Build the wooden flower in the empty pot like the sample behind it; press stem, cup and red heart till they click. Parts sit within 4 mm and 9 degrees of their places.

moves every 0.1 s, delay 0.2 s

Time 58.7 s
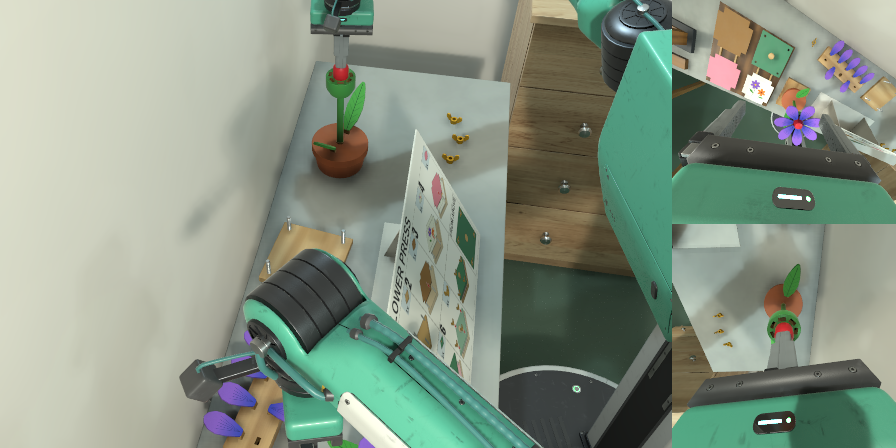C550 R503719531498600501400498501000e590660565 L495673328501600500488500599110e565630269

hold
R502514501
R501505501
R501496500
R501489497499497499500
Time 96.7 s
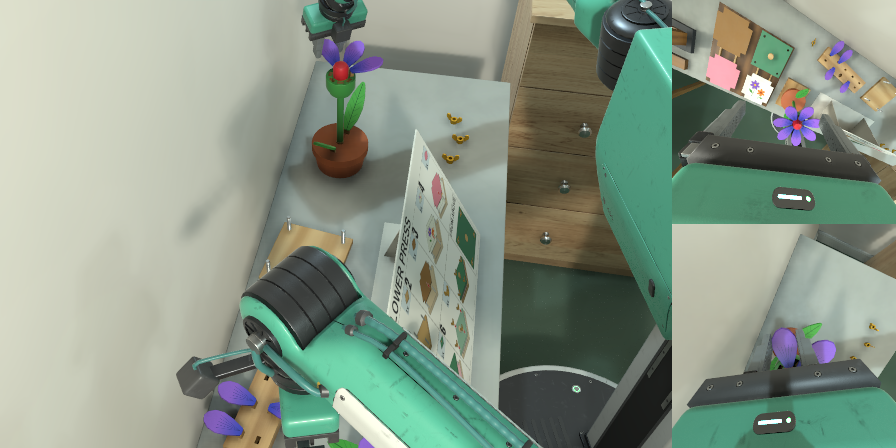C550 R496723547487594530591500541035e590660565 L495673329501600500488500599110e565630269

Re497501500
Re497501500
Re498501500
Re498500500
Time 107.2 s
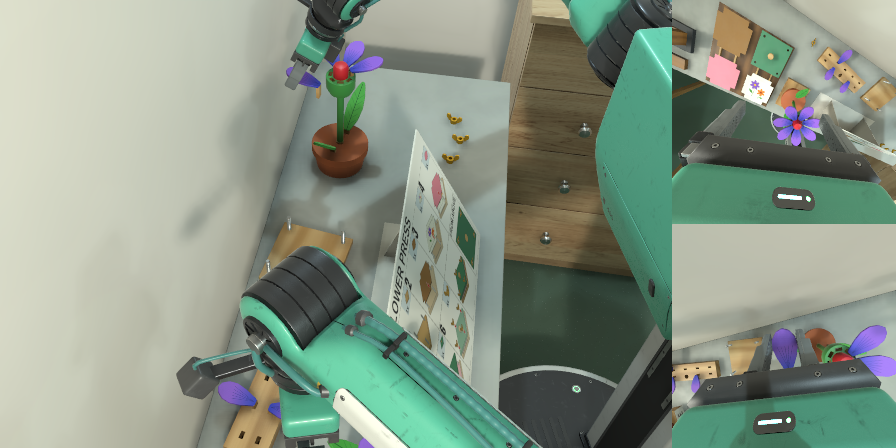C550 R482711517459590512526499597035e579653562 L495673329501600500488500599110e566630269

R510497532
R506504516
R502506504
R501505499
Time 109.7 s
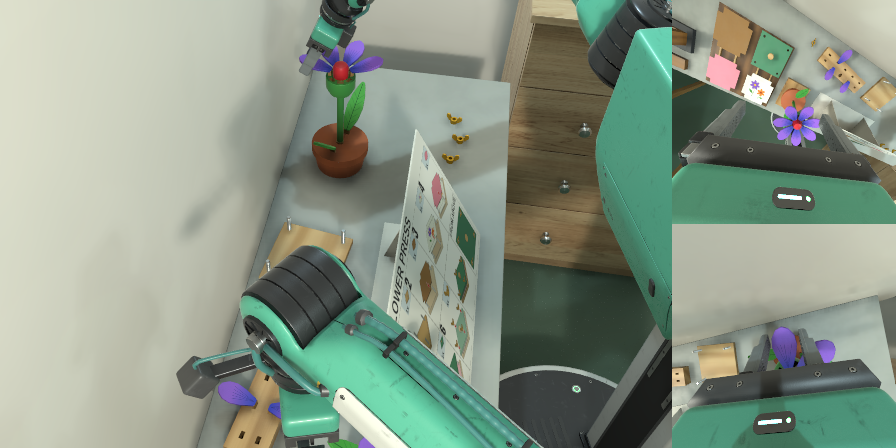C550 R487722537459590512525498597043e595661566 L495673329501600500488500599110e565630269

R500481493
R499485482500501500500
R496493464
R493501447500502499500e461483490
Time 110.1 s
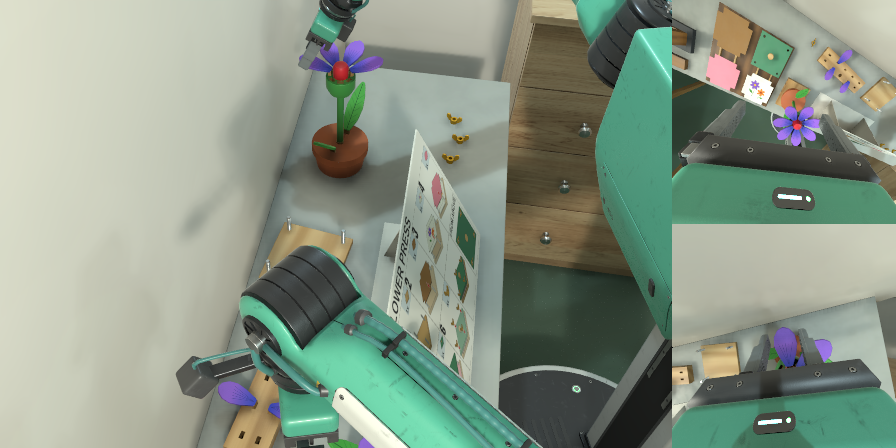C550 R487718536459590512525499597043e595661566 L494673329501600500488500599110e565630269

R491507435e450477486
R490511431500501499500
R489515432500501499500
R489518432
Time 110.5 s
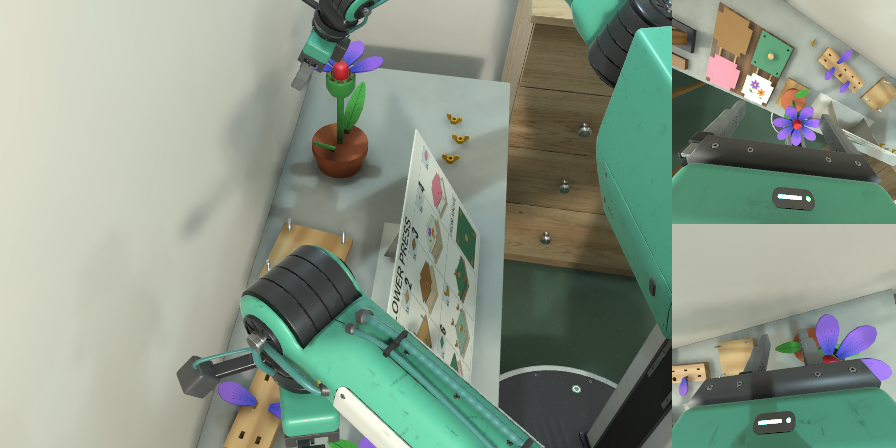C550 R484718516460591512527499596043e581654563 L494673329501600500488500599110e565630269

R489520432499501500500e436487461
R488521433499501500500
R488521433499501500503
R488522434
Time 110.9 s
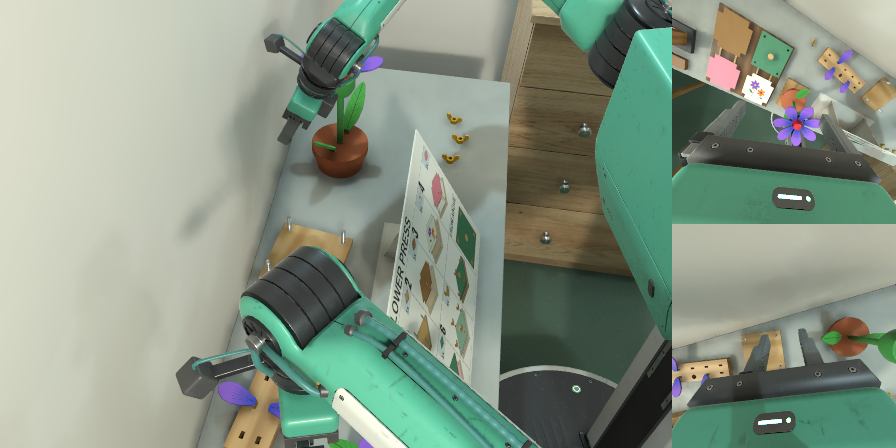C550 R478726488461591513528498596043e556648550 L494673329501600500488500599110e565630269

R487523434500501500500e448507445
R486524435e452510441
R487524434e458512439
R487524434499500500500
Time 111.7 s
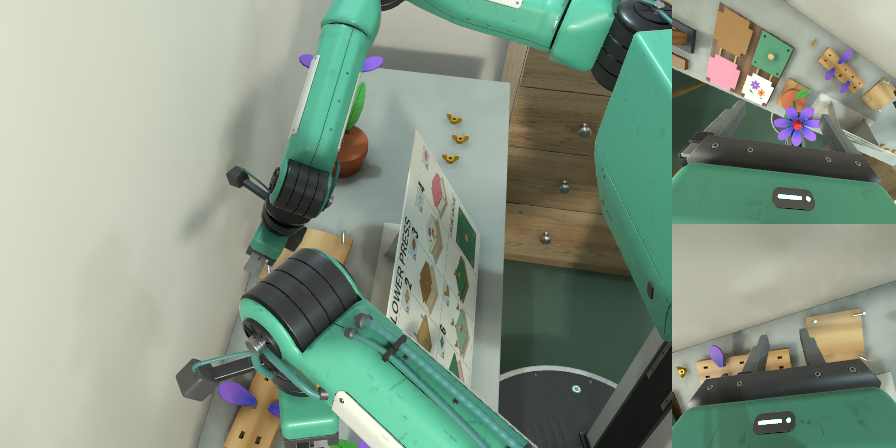C550 R467746432462592513530499595046e517655504 L494673328501600500488500599110e566630269

R487525437
R487526439
R489525448500500500500
R492522463
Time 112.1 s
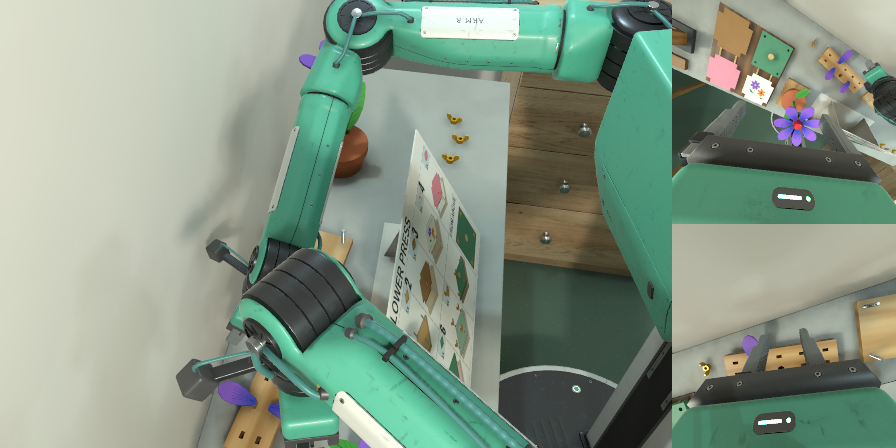C550 R462757405463592513531499595046e511665477 L494673328501600500488500599110e566630269

R495517479
R497511492
R499506499
hold
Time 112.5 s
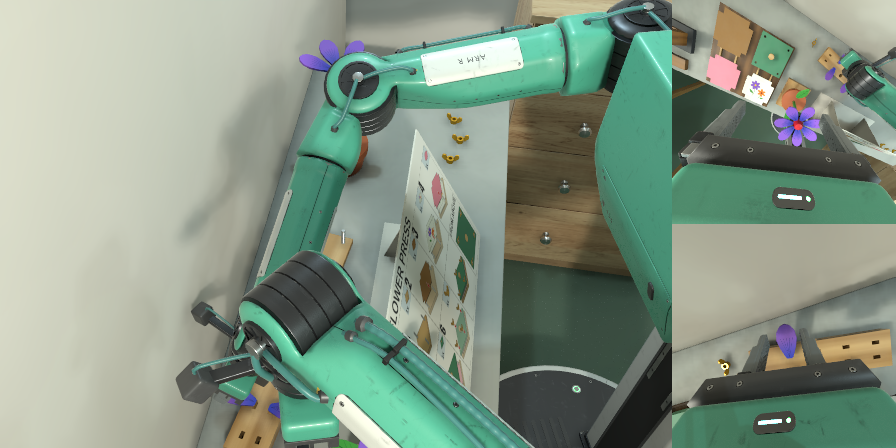C550 R458767387464592513532499595046e512675458 L495673328501600500488500599110e566630269

R500500502499500500500
hold
R501499501
hold
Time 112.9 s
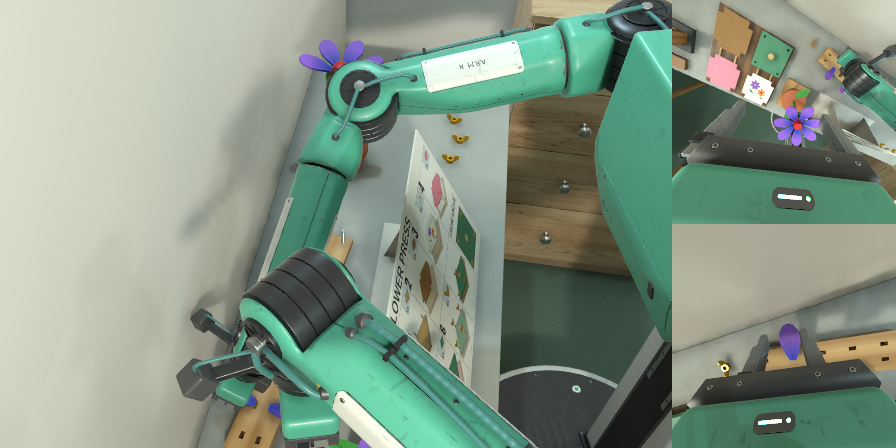C550 R458769387464592513532499595046e512676457 L495673328501600500488500599110e566630269

hold
R501499503
hold
hold
hold
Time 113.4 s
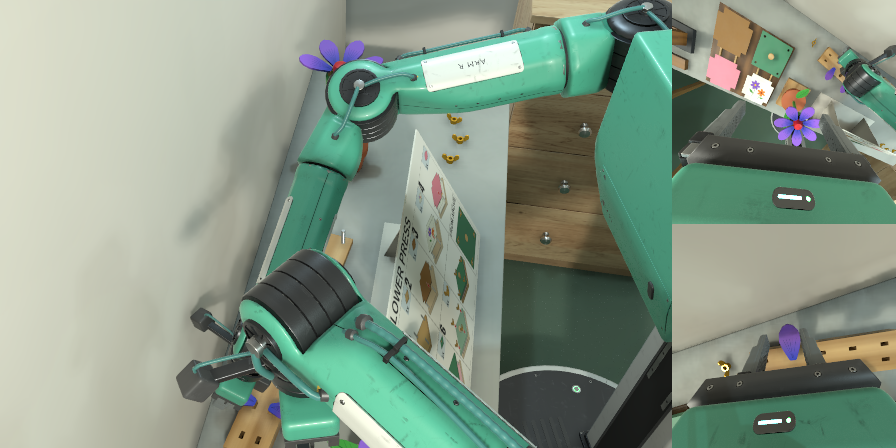C550 R458769387464592512532500595046e512676457 L495673328501600500488500599110e566630269

R501505504
R502511506500500501500
R502514506
R501513504
R501510503
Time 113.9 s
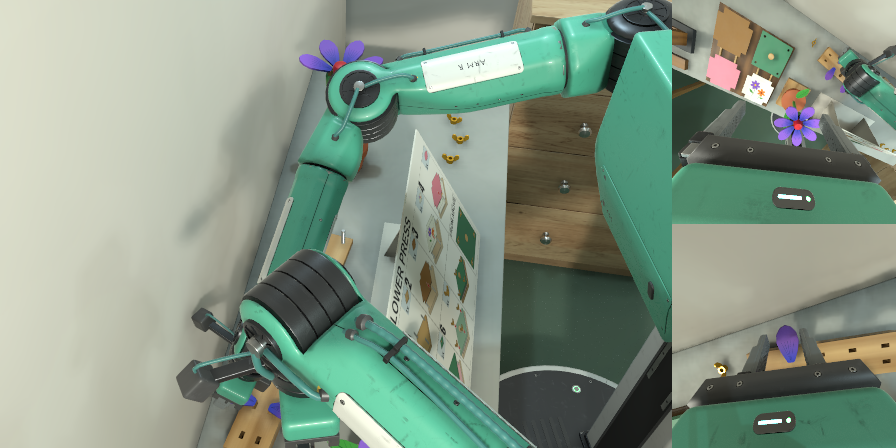C550 R458771388463592512532500595046e512678458 L495673328501600500488500599110e566630269

R501507501
hold
R501500501
hold
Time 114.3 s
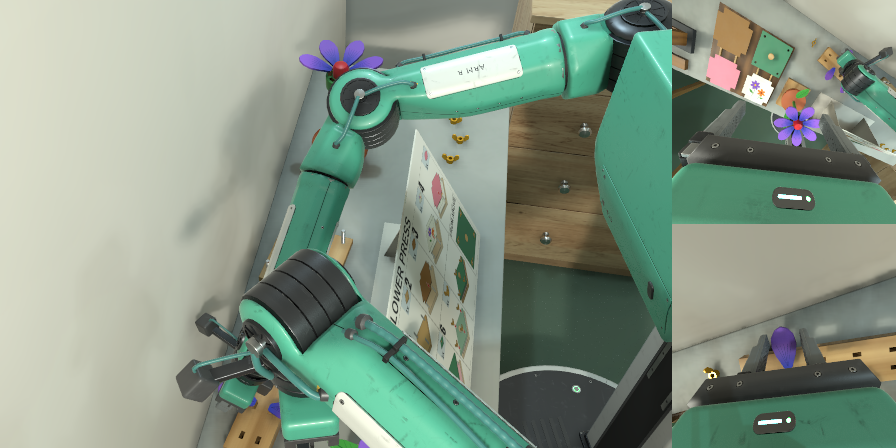C550 R458776389463592512532500595046e513680457 L495673328501600500488500599110e566630269

R501499501500499500460
R501499501500499500460
R501499501500500500460
R501499501500500500490
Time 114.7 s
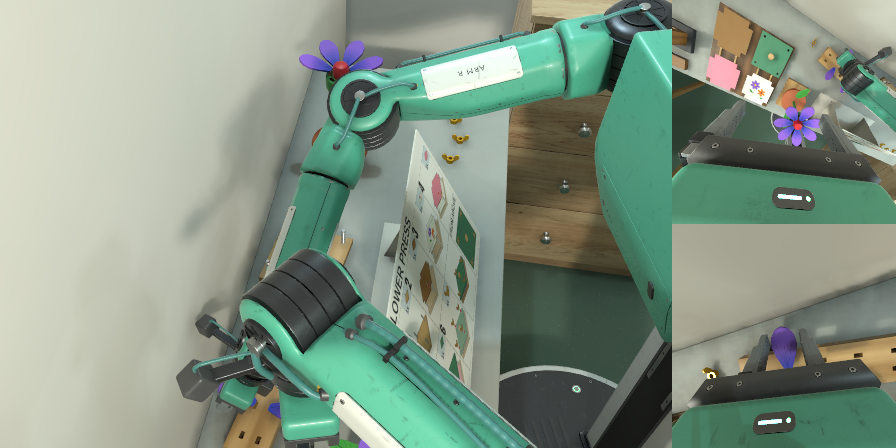C550 R458776389463592512531500595035e513681457 L495673328501600500488500599110e566630269

R501499501500500500490
R501499501500500500490
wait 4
R501491501
R501484501
R500477502
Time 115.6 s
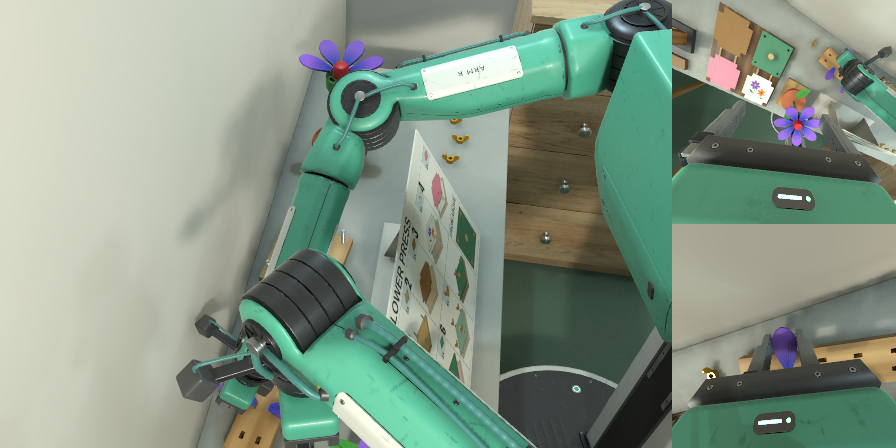C550 R458776389463592513531499595035e513681457 L495673328501600500488500599110e566630269

R502474505500503500500
R508471516500511500500e496479511
R515472528500520500500e497479520
R523471543500530500500
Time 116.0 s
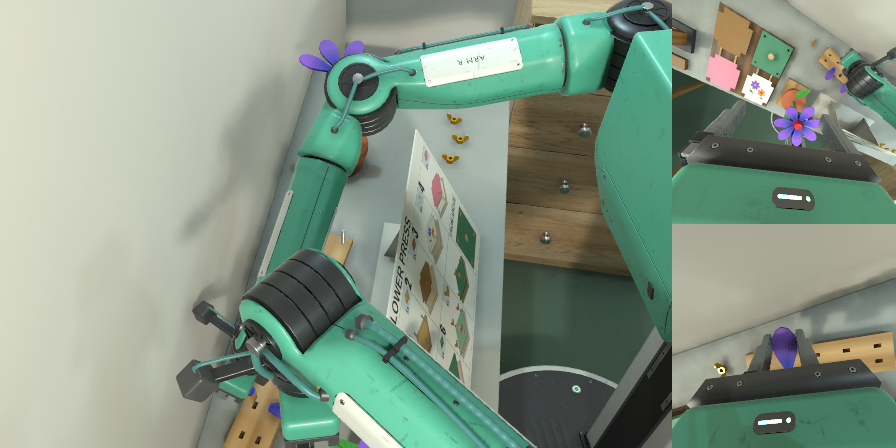C550 R458767390464592514534500594035e512675460 L495673328501600500488500599110e566630269

R530471554500539500500
R534471560500543500500
R536472562501545500500
R537473561501546500500
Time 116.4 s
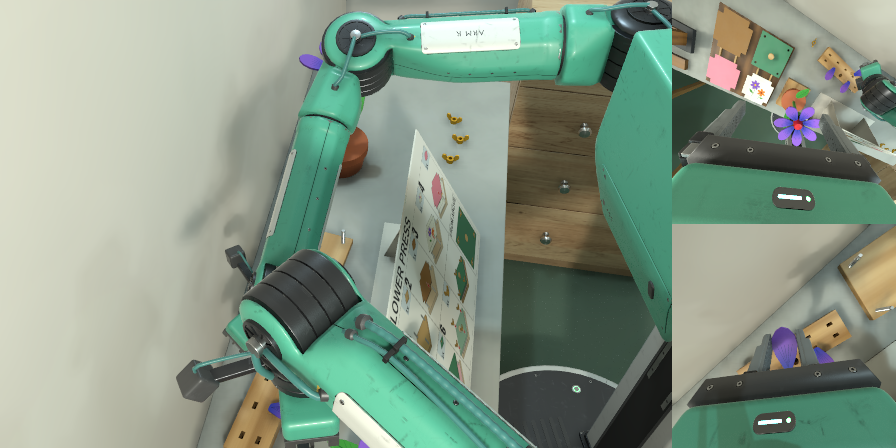C550 R468755408473592528572500569035e510666472 L495673328501600500488500599110e566630269

R537474560501546499500
R538474560500546499500
R538474559500546499500e518491555
R538474559500546499500e523490557 Le497499502
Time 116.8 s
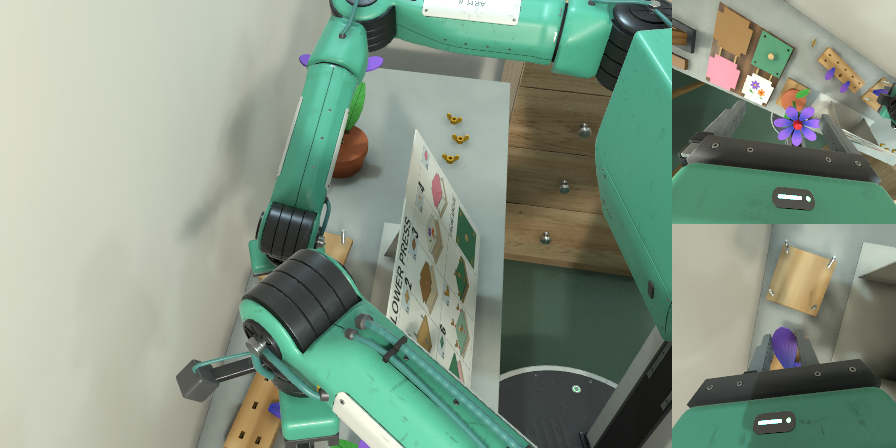C550 R482744433495592539599500512035e513661492 L495673328501600500488500599110e566630269

R537474558501546499500e529491558 Le498500502
R536474557501547499500e535494560
R534473557500547499500e542494560
R532472557500546499500e548493558
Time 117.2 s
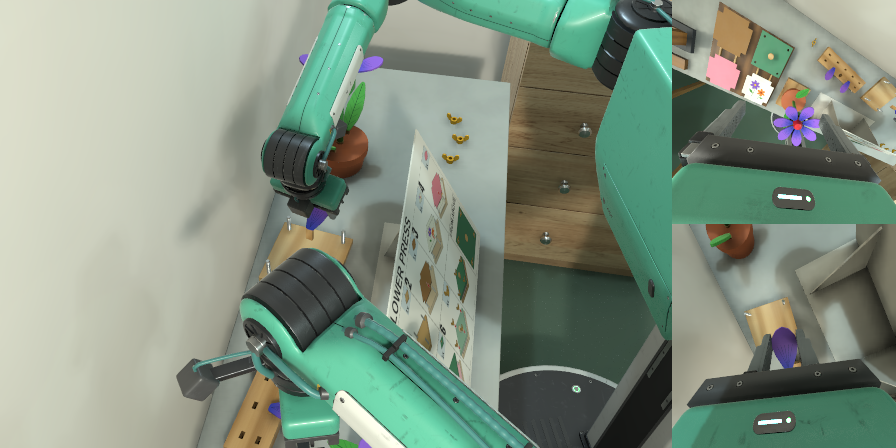C550 R497734456520592534586500450035e523657516 L495673328501600500488500599110e566629269

R530474557500546499500e554496555
R525472557501547499500e558498551
R520472558500547498500e562500546 Le497500501
R516473559500546498500
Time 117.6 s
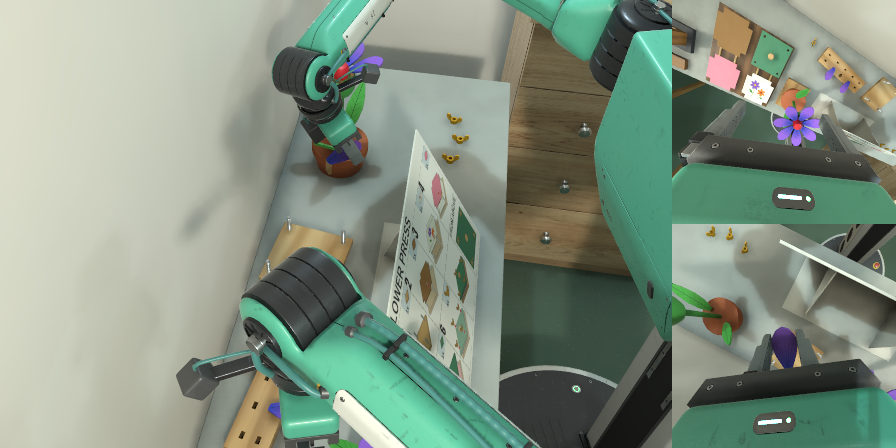C550 R509723480537592514537499407035e544654542 L494673329501600500488500599110e566630269

R512474558500545498500
R507475556500543498500
R503481552500539498500
R501490540500530498500
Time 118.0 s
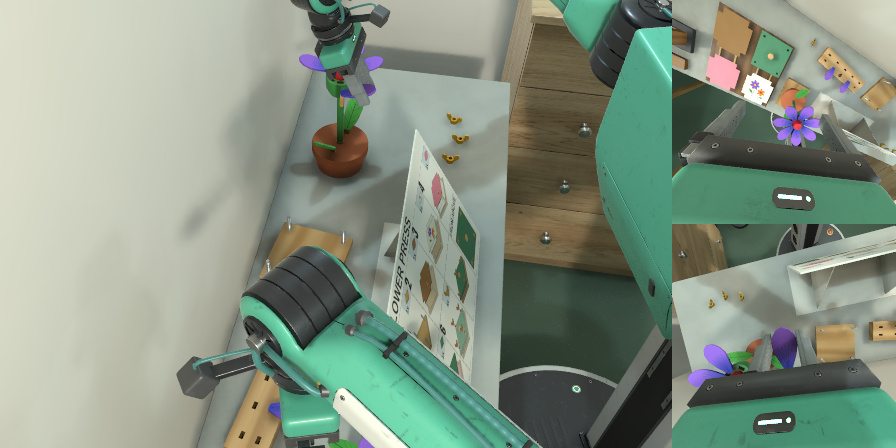C550 R515711505540591487472498404035e571655559 L495673329501600500488500599110e566630269

R500498527500521499500
R499504513500511500500
R500507504
R501505499
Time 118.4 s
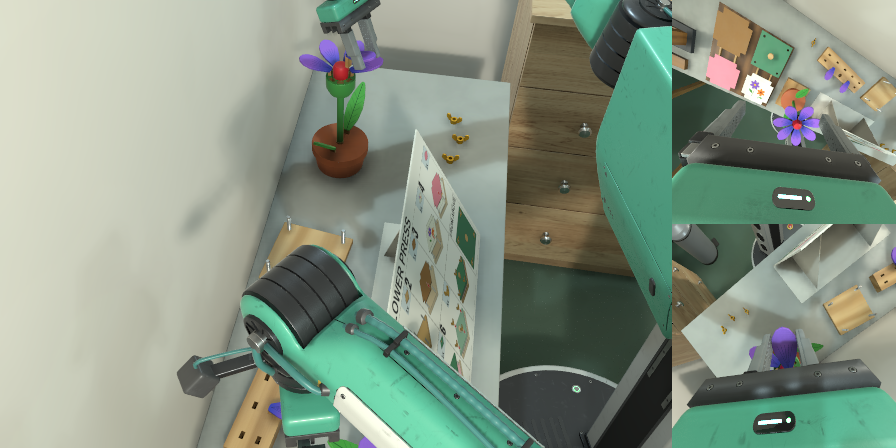C550 R515708520533590471436499423035e586658564 L495673329501600500488500599110e565630269

hold
hold
hold
hold
R501499498
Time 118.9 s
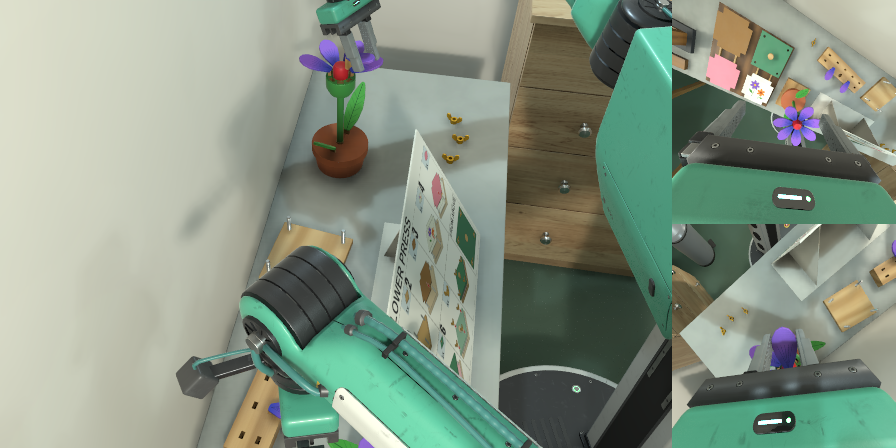C550 R515710521532590471436499424035e587658564 L495673329501600500488500599110e565630269

R500499497
hold
R501498499
hold
hold
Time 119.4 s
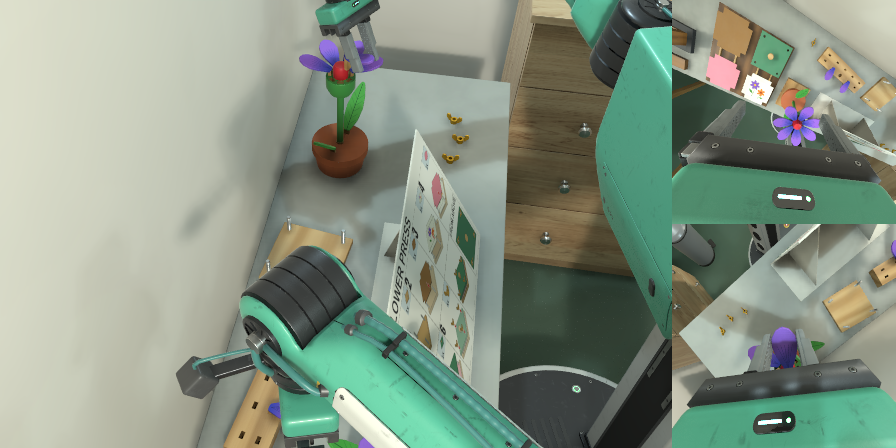C550 R515710520532590471436499423035e586658564 L494673329501600500488500599110e565630269

R503501501
R505504503501499501500
R504513502
R503521500
R502521500
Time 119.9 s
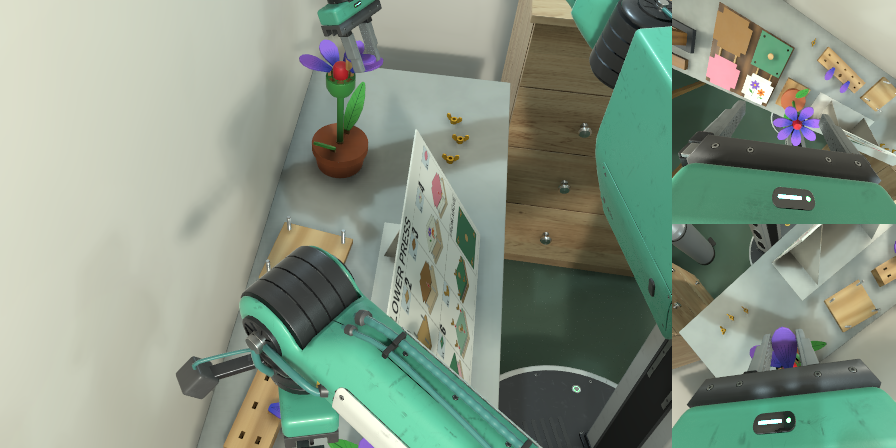C550 R516712521532590472436499423035e587658565 L494673329501600500488500599110e565630269

R501516500
R501512499
R501511499
R501506499
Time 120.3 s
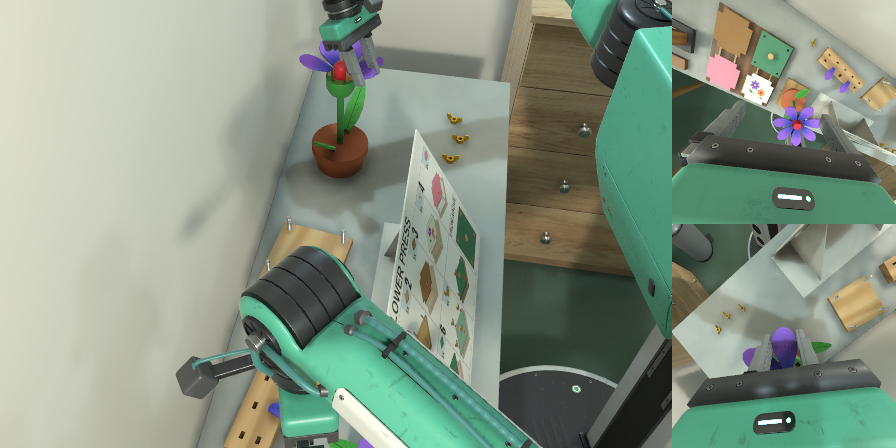C550 R516720521532590472436499423035e587659565 L494673329501600500488500599110e565630269

R501502499
hold
hold
R502499499500500500510
R501499500500500500508
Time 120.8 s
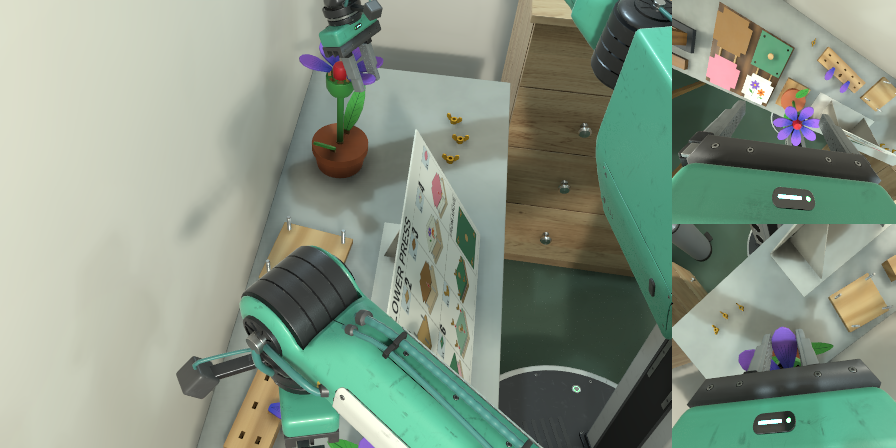C550 R516723521532591472436499423035e587659564 L495673329501600500488500599110e565630269

hold
R501498499
R502493498
R501485499
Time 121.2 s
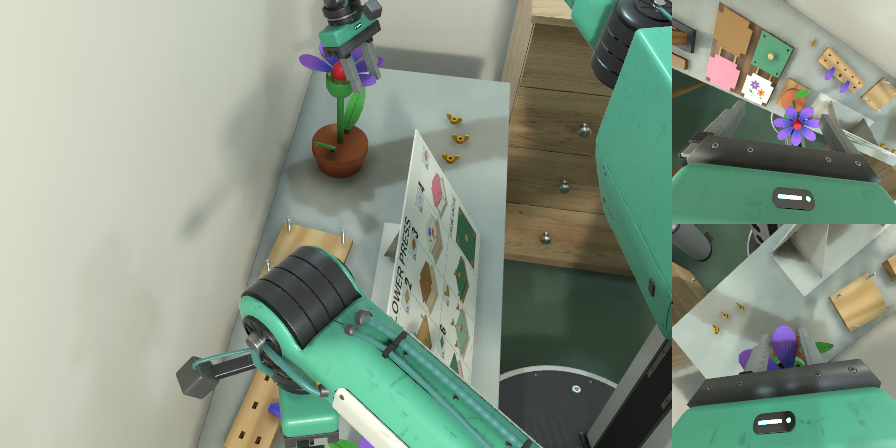C550 R516723521532591472436499423043e587659564 L494673329501600500488500599110e565630269

R499480493
R497482481501499501500
R493487464503498503500
R489495448504496504500e469492491 Le499501501
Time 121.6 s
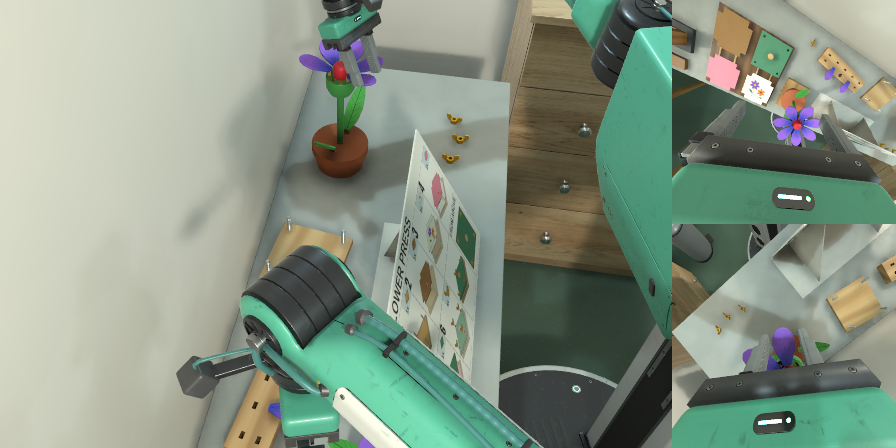C550 R515717520532591472436499423043e587659564 L495673329501600500488500599110e565630269

R487502437504496505500
R486507433504495505500
R486513433504495505500
R487517433503496505500
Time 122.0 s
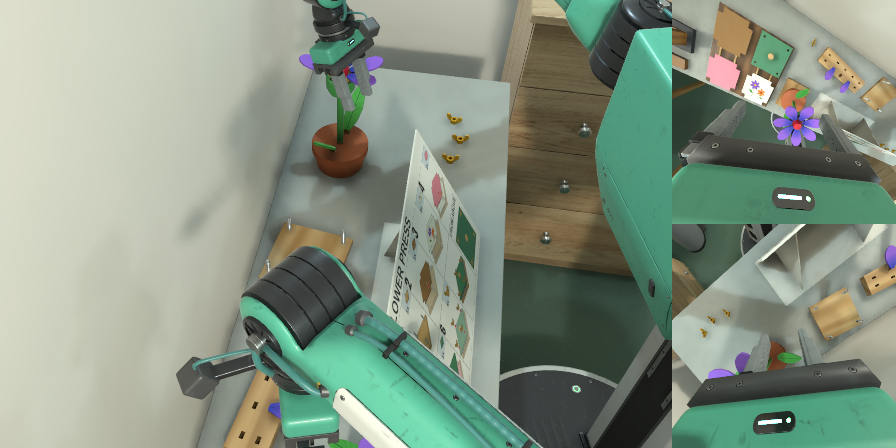C550 R510716498528594479441499420043e576656561 L494673329501600500488500599110e565630269

R487520434503496505500e446496467
R487522435503495505500e447497464
R487524436503495505503e447501458
R488526436502495505500e449506453
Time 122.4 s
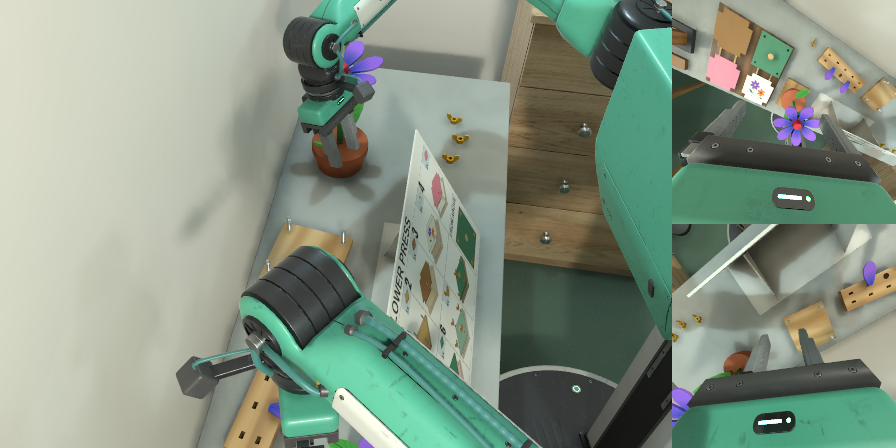C550 R504724470523596486446500416043e555655550 L494673329501600500488500599110e565630269

R488527437502495505500e453508451
R487527437502496505500e456511447
R487527437502496505500e459513443
R488528437502495506500e463514439
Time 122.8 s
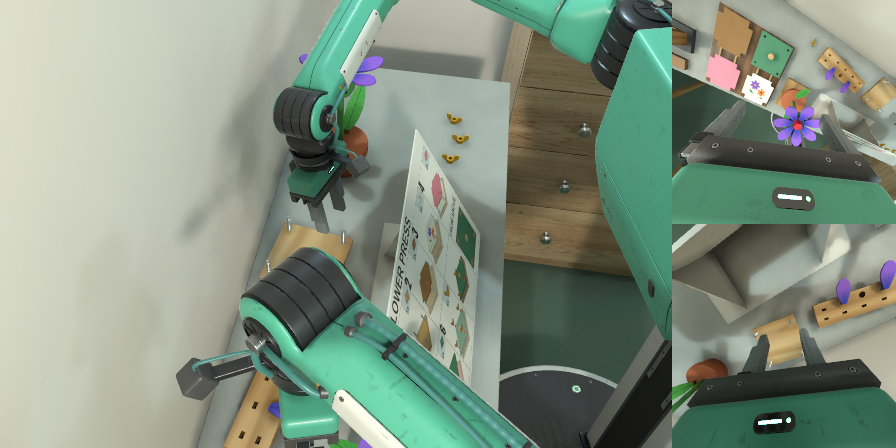C550 R499733447518598490452500412046e534656532 L494673329501600500488500599110e566630269

R487528437502495506500
R487527438502495506500
R486526437502495506500
R487528437502495506500
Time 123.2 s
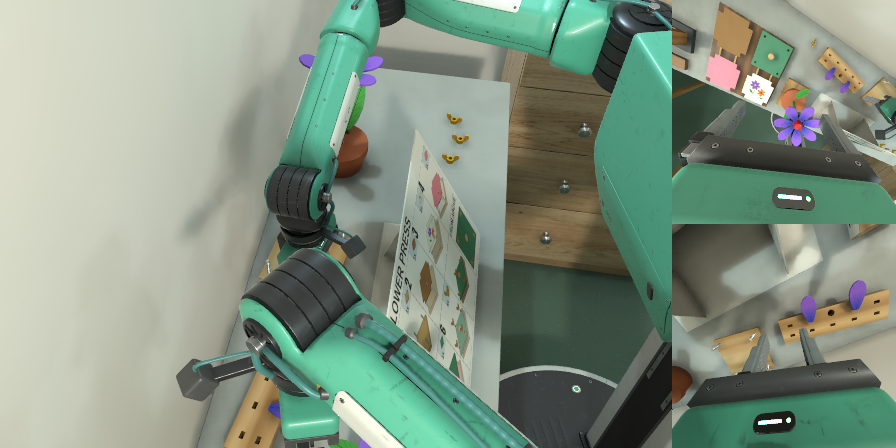C550 R494745421512599495458500409046e518661507 L495673328501600500488500599110e566630269

R487528439502496506500
R487529442502496505500
R489527451501496505500e500520442
R492524465500497504500e503517457
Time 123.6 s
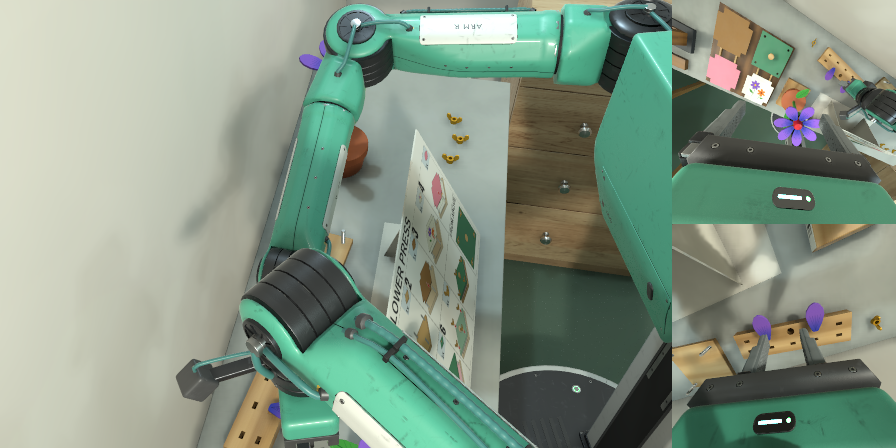C550 R488758391504600499465500406046e511669480 L494673328501600500488500599110e566630269

R495517481
R498514493500500501500
R498507499500500501500
hold
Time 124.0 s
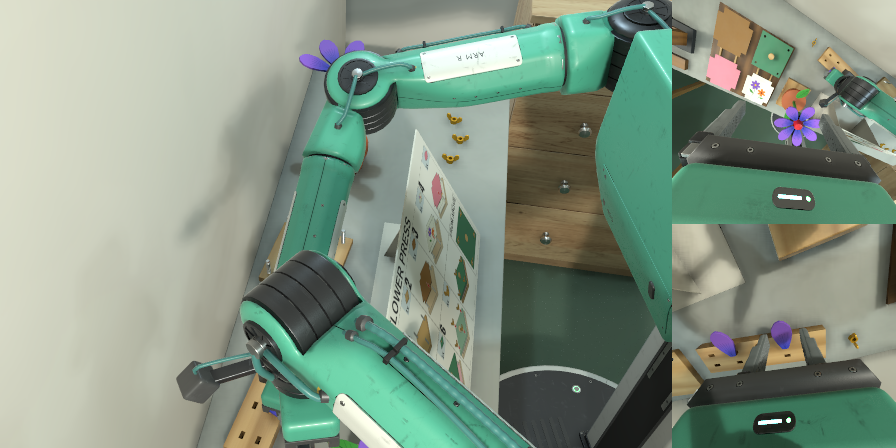C550 R485767378500600500469500405046e512675461 L495673328501600500488500599110e566629269

hold
hold
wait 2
R501499503
hold
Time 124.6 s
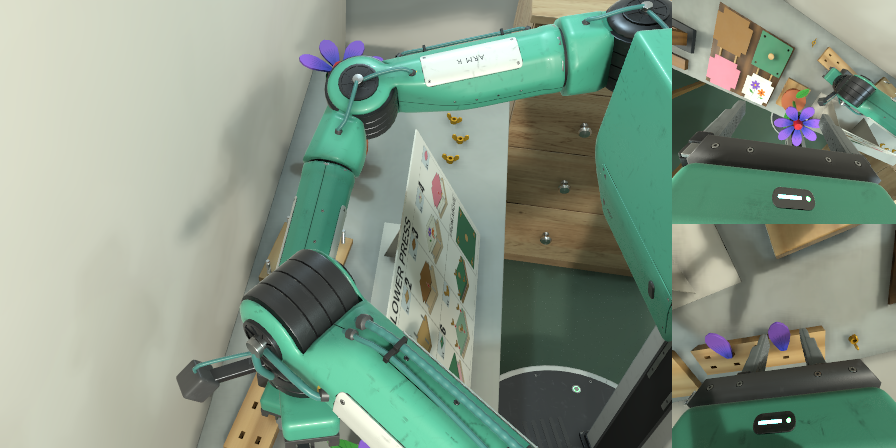C550 R485769377500600500469500405046e512677459 L495673328501600500488500599110e566630269

R501499503
hold
hold
R501506503
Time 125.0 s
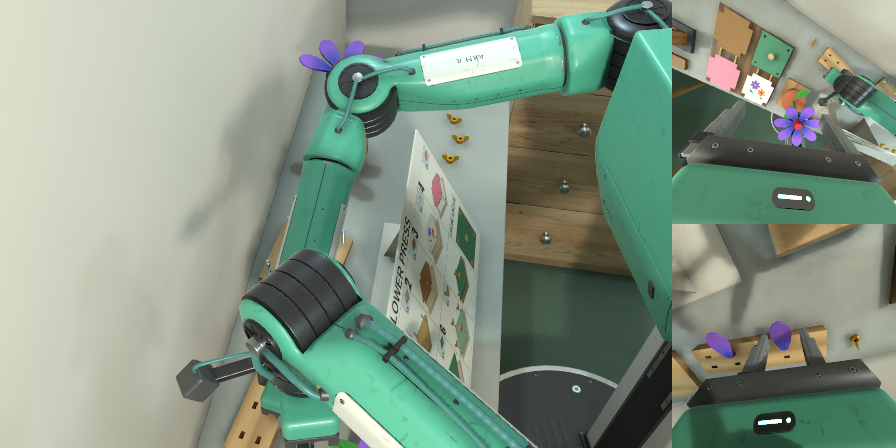C550 R485769378500600500469500405046e512677460 L495673328501600500488500599110e566630269

R502512504
R502515505
R501512503
R502510502
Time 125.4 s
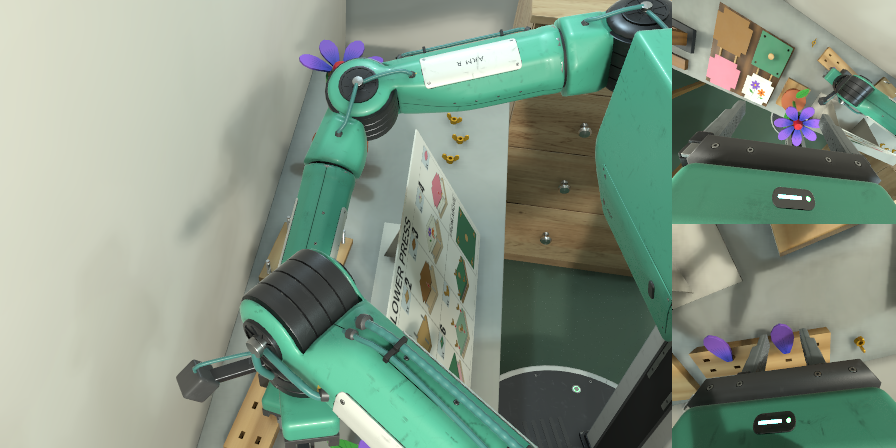C550 R485772379500600500469500405046e512678460 L495673328501600500488500599110e566630269

R502506501
R501502501
hold
R501499501500500500460
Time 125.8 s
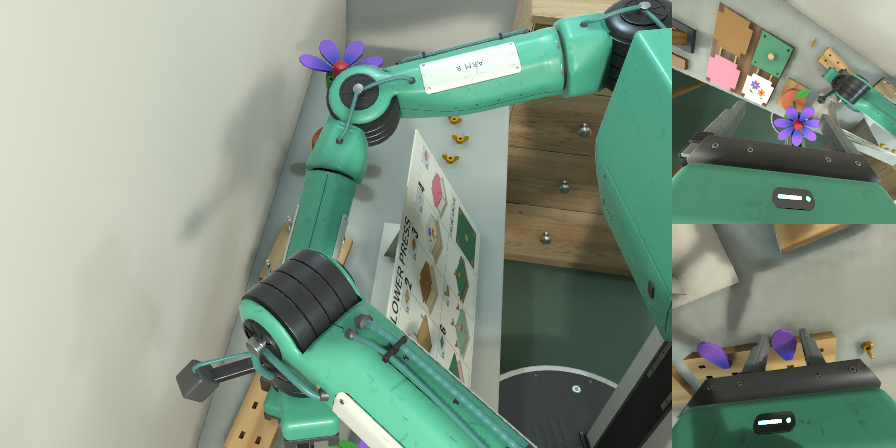C550 R485776379500600500469500405046e513681460 L495673328501600500488500599110e566630269

R501499501500500500460
R501499501500500500460
R501499501500500500490
R501499501500500500490
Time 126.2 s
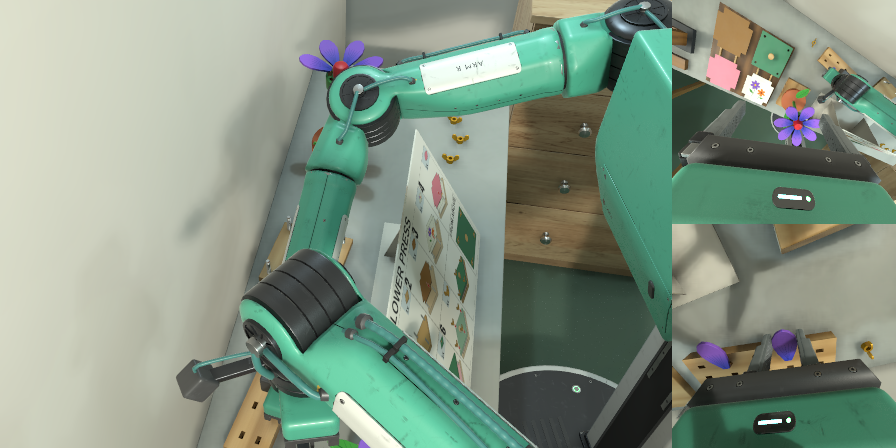C550 R485776379500600500469500405035e513681460 L495673328501600500488500599110e566630269

R501499501500500500490
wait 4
R501492501
R501484501
R501476502
R502473506500501500500
R504470519500505500500
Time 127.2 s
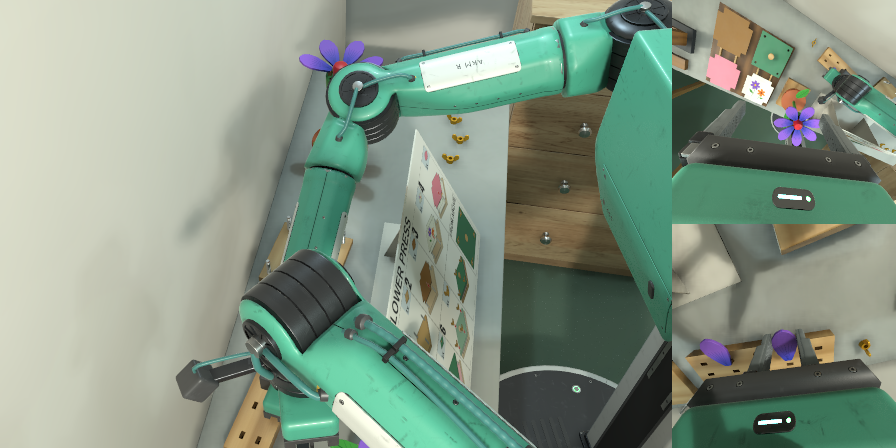C550 R485773379500600500469500405035e512679460 L494673328501600500488500599110e566630269

R506468535499509500500
R507468551499513499500
R509468561500516499500e504476559
R510469566500518499500e509474562
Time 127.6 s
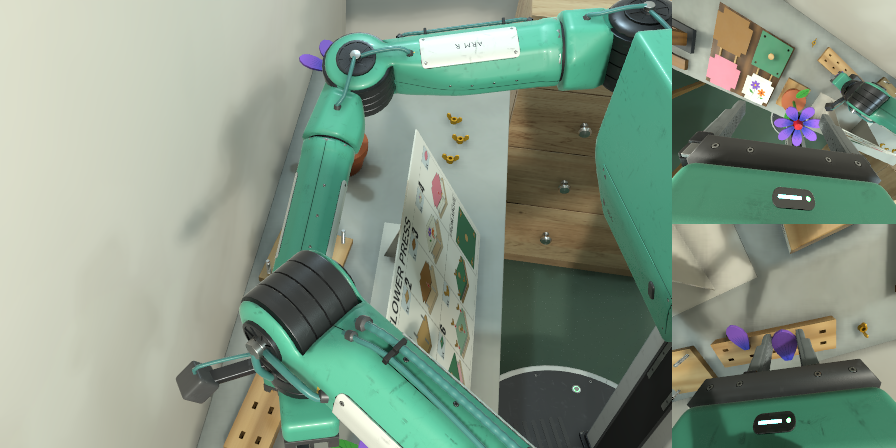C550 R486762386499600500463499407035e511671470 L495673328501600500488500599110e566630269

R510470566500518499500
R510471566500517498500
R510471566500517498500
R509471567500518499500
